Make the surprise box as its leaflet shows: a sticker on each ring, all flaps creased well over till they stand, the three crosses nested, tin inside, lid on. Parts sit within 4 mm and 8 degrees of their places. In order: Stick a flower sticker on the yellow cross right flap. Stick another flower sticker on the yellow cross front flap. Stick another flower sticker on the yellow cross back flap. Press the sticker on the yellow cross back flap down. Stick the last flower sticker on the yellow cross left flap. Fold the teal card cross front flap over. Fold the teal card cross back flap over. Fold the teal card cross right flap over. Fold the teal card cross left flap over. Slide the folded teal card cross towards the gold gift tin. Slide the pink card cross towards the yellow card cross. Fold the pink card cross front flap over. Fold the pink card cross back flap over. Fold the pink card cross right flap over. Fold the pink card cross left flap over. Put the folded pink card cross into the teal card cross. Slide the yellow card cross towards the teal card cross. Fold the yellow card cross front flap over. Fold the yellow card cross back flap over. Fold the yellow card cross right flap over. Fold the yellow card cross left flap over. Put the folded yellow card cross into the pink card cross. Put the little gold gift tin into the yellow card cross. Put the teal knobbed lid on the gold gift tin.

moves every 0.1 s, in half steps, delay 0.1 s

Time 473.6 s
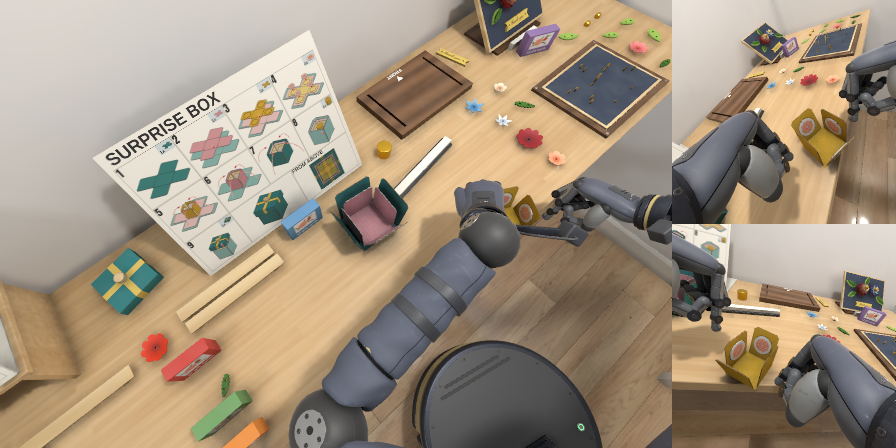C566 R600654321455589499467484593000t521544580i517547624m506544574r490540566l478538560e709602311 L566646317526596506488510401000t521456581i518452625m506457575r490460566l477461560e494615233

hold
hold
Rt500501508i499510503
Rt498492529i497529505
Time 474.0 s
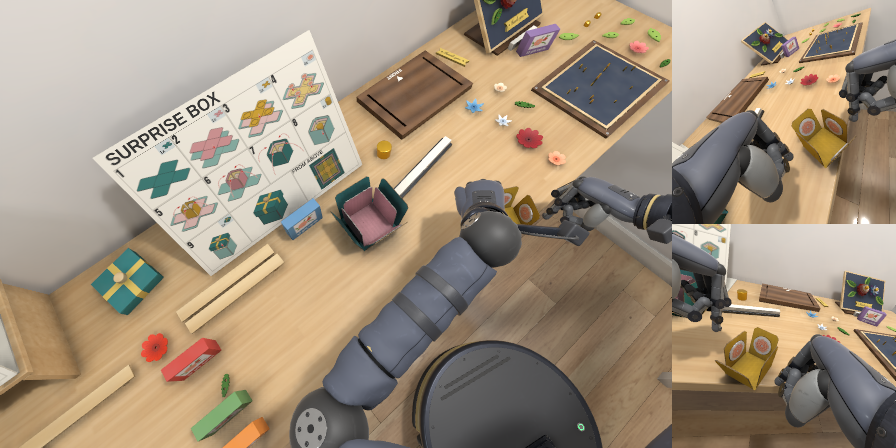C566 R600654321455589499467484593000t521544581i517547624m506544574r490540566l478538560e709602311 L566646317525597507488510401000t521456581i518452625m506457575r490460566l477461560e495616233

Rt496468542i498546502
Rt495449532i499543497l501501500
Rt497456513i500530495
Rt499474500
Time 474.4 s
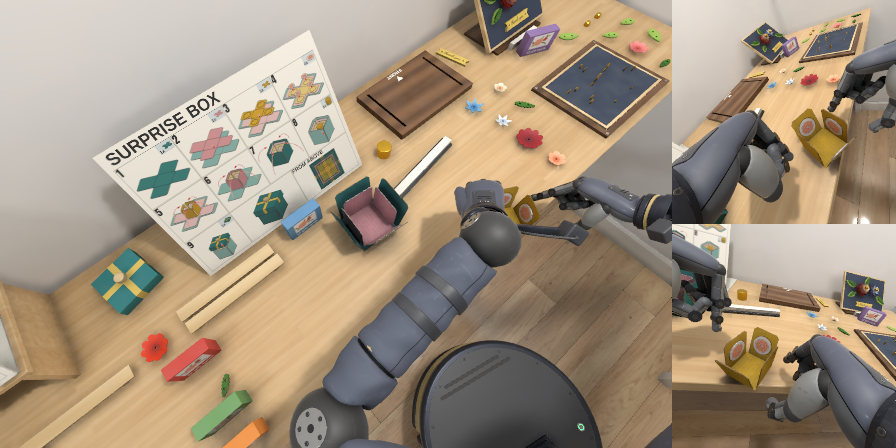C566 R600654321455589499467484593049t516505625i515594627m506544574r490540566l478539560e709602311 L566646317525597507488510401000t521456581i518452625m506457575r490460566l477461560e495616233

Rt500489498
hold
hold
R498492500504488496500t499504501i500496501 L485494489502500502500
R498484500506478494500t500512501i500488501 L470488480504502504500
